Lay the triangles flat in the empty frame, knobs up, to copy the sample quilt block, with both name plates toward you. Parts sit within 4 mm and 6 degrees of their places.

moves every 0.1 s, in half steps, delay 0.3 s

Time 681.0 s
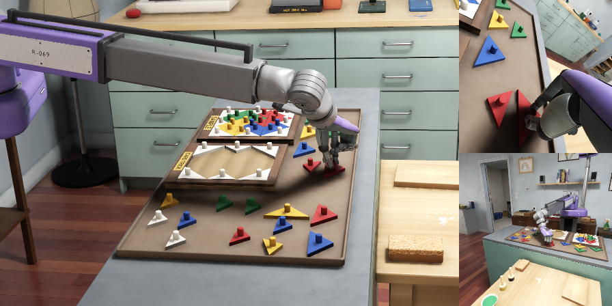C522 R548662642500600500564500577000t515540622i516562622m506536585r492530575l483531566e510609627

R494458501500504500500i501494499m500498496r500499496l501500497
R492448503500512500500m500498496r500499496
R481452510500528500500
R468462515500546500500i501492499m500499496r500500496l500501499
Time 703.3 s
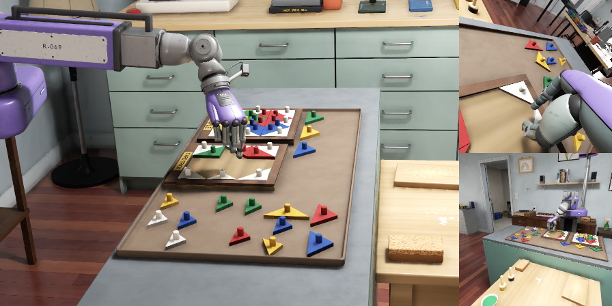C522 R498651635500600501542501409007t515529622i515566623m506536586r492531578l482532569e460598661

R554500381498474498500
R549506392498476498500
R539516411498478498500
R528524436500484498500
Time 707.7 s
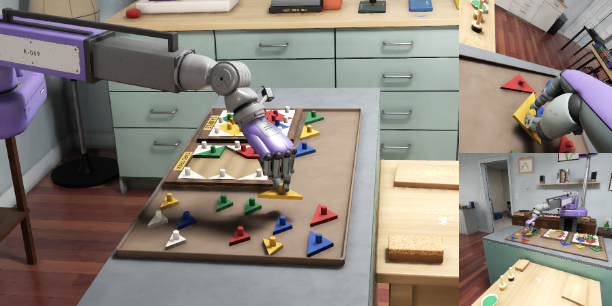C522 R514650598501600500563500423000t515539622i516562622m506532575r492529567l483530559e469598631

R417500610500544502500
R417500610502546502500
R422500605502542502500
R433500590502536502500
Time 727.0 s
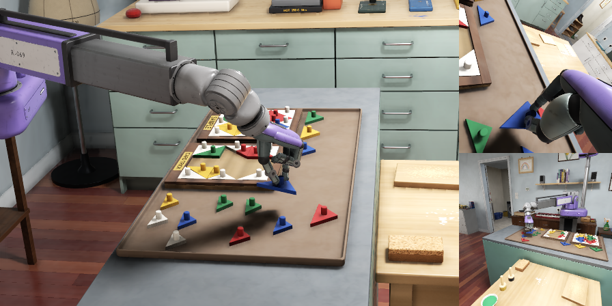C522 R515649603501600498578500562000t515537622i516560622m507533573r492529566l483531558e475597599

R464498601502418502500
R470500583502432502500
R476504562502450502500
R484512545502466502500
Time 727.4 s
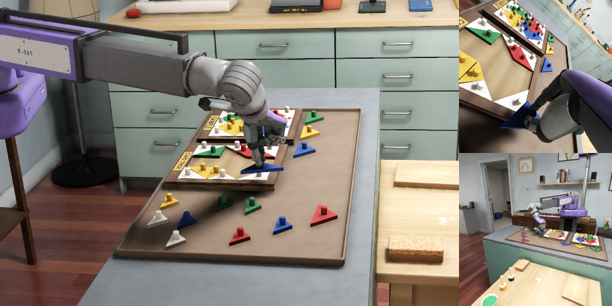C522 R506649627501600499524500597000t515537622i516560622m507533573r492529566l483531558e481597614

R490526523502480502500
R495536512500490502500
R498526504
hold
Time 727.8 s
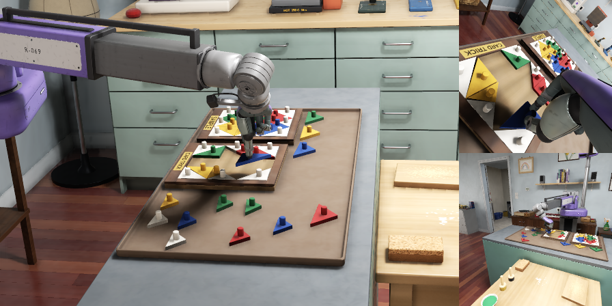C522 R502651639501600500491500600000t515538622i516560622m507533573r492529566l483531558e485600622

hold
hold
hold
hold
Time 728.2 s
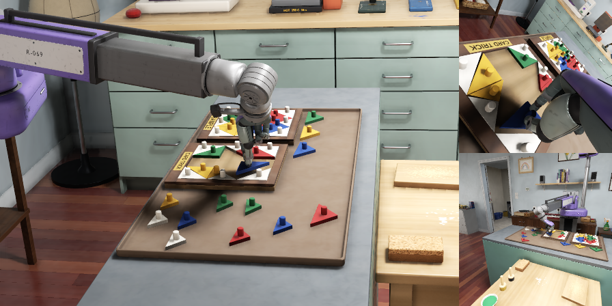C522 R501655639500600500489500599000t515537622i516560622m507533573r492529566l483531558e485603623

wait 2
R498506498
R500512498502502500500
R500512500
R498508500
R498504496
R501502492
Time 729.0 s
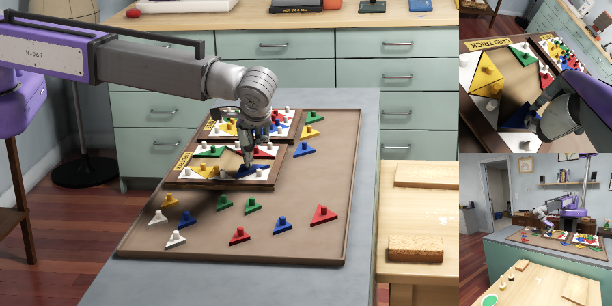C522 R501657639500600501489499599000t515537622i516560622m507533573r492529566l483531558e486605622

R501502494
hold
R498500500
hold
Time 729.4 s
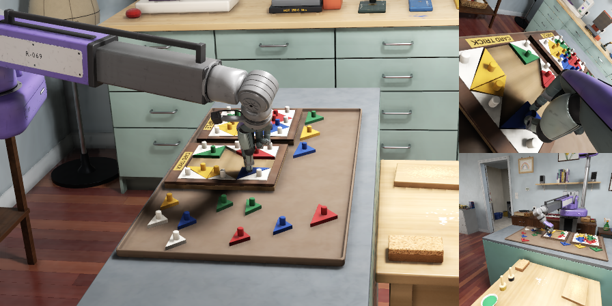C522 R502659638500600501489499599000t515537622i516560622m507533573r492529566l483531558e486606621

hold
R498498500t501505499i501494499r500501499
R498496500t500502500i500498500r500500499
Rt500499500i500501500r500499500l499500500
Rr500499500l499500500
Rt500499499i500501500l501500500
Ri500501500l501500500
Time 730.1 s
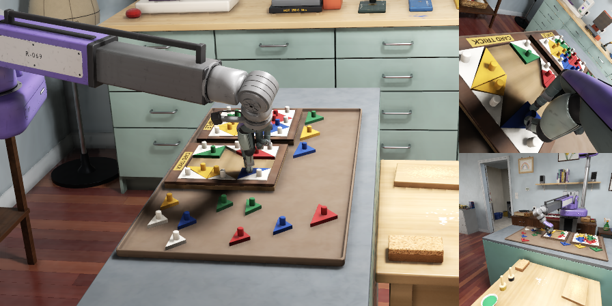C522 R502658638500600501489499599000t515537623i516561622m507533573r492529566l483531558e486606621

R500496500t500497500i499503501r500501500
R500490500t500496500i499504500
R498476500t500495500m500501503r500501502l500500502
R496464498t500495500m500502508r499501505l500501505
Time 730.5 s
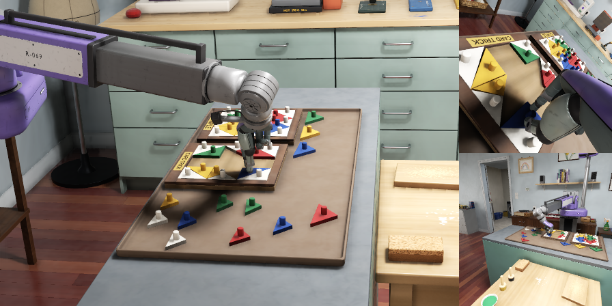C522 R502658638500600501489499599000t515535622i516562622m507533573r492528566l483531558e486606621

R488466483498502500500t500497500m500502506r499501506l500500505
R479476464498506500500m500502506r499502505l500501508
R466488440500508500500m499502507r500502505l499501505
R454494419500510500500r500501503l499501505
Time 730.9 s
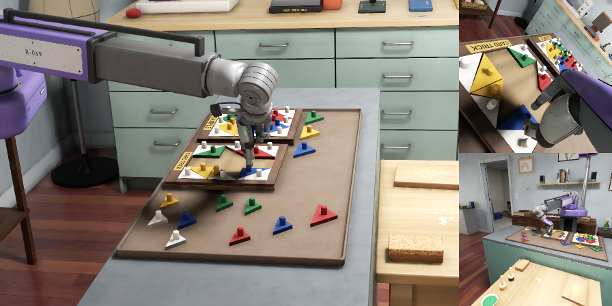C522 R501653636500600500490500599005t515530622i515566623m507534579r492529571l483531562e485600620

R447498406500512500500m500501505r500501503
R443500400500512500500l500501504
R442500396500512500500r500500502l500501502
R444498396500512500500
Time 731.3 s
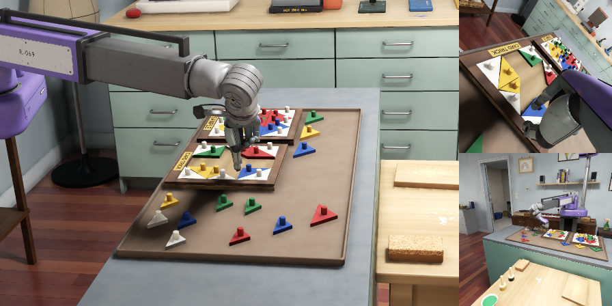C522 R493651621500600500497500600007t515529622i515566623m506536586r492531576l482532568e476599606

R444498398498512500500l501500501
R442498396498512500500
R444498398500512500500
R446500398500514502500
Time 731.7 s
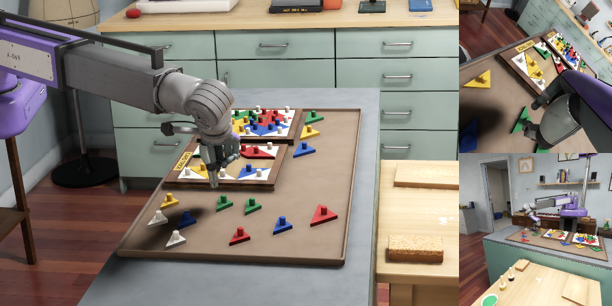C522 R481651598501600500507500600007t515529622i515566623m507536587r492531578l482533570e463599586

R450508411498512502500
R457516427498508500500
R469524447498506500500
R481524466
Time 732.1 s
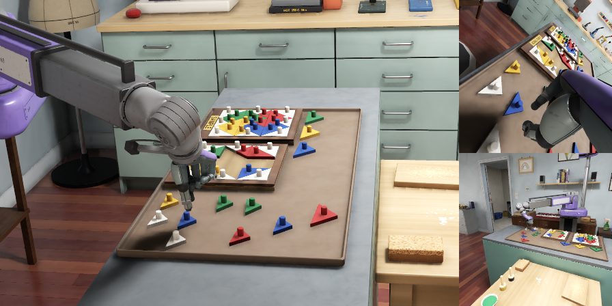C522 R470652577501600501516499599007t515529622i515566623m507536587r492531578l482532570e452600567

R491516485
hold
R500500502500502500500
hold
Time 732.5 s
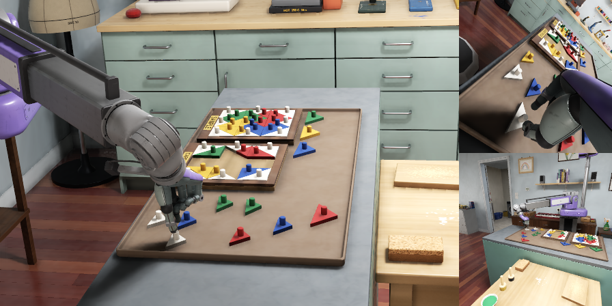C522 R465657568501600500519500598007t515529622i515566623m507536587r492531578l482532570e448604560

hold
hold
hold
R500498504
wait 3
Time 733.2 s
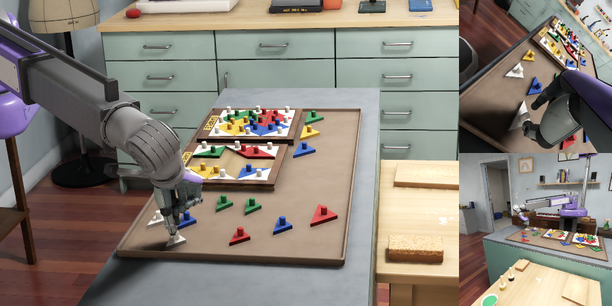C522 R465657568501600500519500598007t515529622i515566623m507536587r492531578l482532570e448604560

R500510502t500503500i500496499
R500520502t501505500i501495499
R500520502t500505500i500497500
R498512500t500504500i500502500
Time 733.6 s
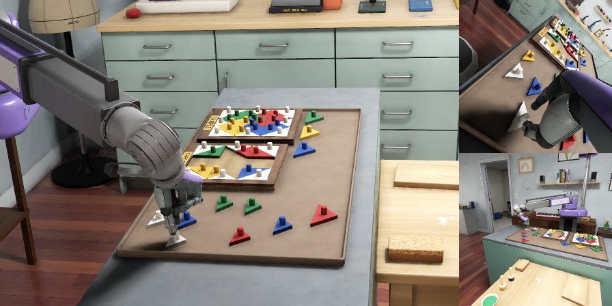C522 R465658568501600500519500598006t515530622i515565623m507536587r492531578l482532570e448605560

R498504500t500504500
R500500502t500504500i500501500
Rt500504500i500502501
Rt500504500
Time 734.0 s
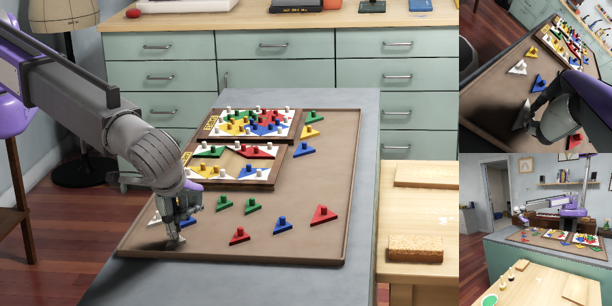C522 R465661568501600500519500598000t515535622i516563622m507536587r492531578l482532570e448608560

R498500502t500504500i500501500
Rt500504500i500497500
Rt500505500
R500500500i500499500
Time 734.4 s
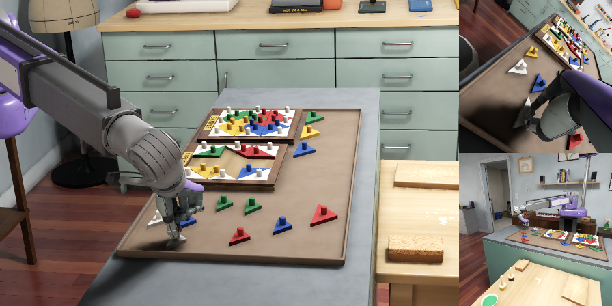C522 R465661569501600500519500598000t515539622i516565623m507536587r492531578l482532570e448608560

Rt500505498m500499499r500500499
Rt500509495i500496499m500498496r500499496l501499497
R498496502500500502500t500508496l501499496
R498486502t500510497i501493499m500498496r500499496
R500474502i501492499m500498496r500499496l501499496
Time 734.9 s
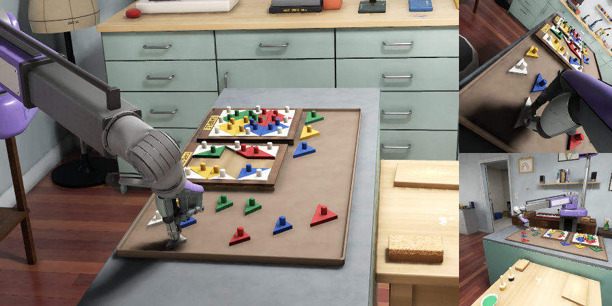C522 R465661568501600500519500598000t516540623i516565623m506537587r492531578l482532570e448608560

R503458506498504500500m500498496r500499496l501500496
R507450513498512500500i501493499m500498496r500499496l501500496
R513452527500528500500i501495499m500498496r500499496l501500497
R524462545500548498500t501511496m500498496r500499496l501500497
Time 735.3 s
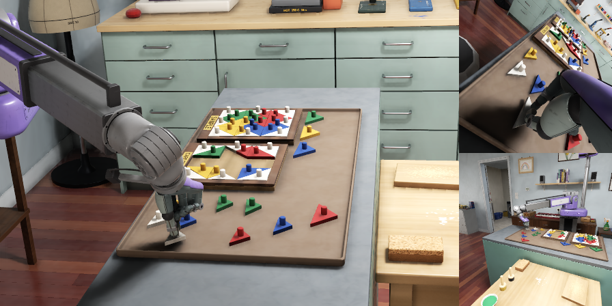C522 R465658569500600500520500598000t515540623i516563622m506536584r492530573l483531565e448604561

R536478566500570498500
R544492583500588498500m501499496r500500496
R548498589500596496500
R549500591501600494500m500499496
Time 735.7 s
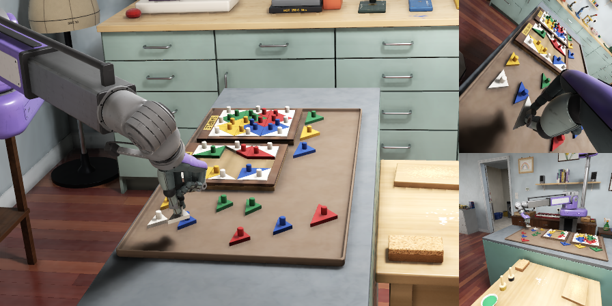C522 R469649575500600499545501589000t515540623i516563622m506535582r492529569l483531560e444597572

R547500591501600494500
R547500591501598492500m500499496r499500497
R546500589501596490500m500499496
R546500587501594490500
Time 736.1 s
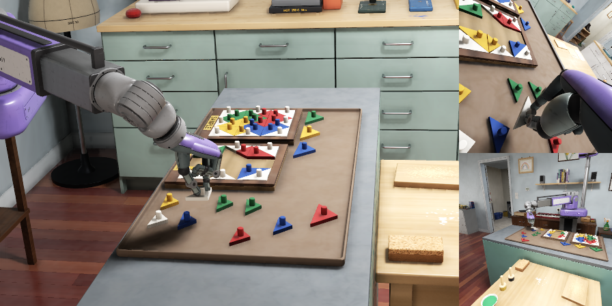C522 R480649594501600500592499539000t515541623i516563622m507535579r492529567l483531559e437597602

R544498581503588490500
R543498576503584490500m501499497
R543500576503584490500
R543500578505584488500
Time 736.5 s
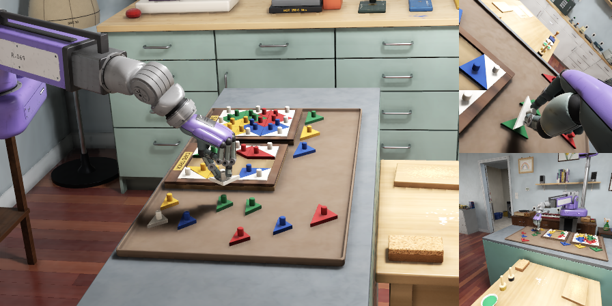C522 R489649612506600499595494471000t515541623i516563622m506534576r492529566l483531559e439598634

R545498579507586487500
R546498583509592487500
R546498583511592487500
R541500574511582489500
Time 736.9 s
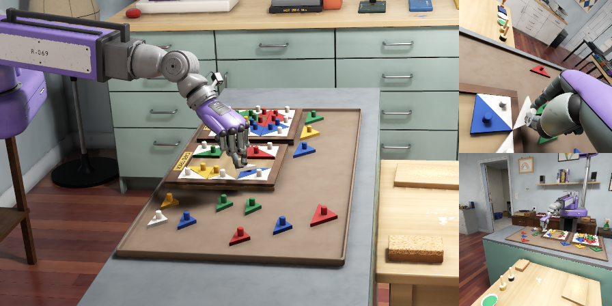C522 R498649629512599498560491421000t515541623i516563622m507534574r492529566l483531559e451600660

R534502562511570491500
R524506545511550495500
R515514528508532499500
R509526515506518501500
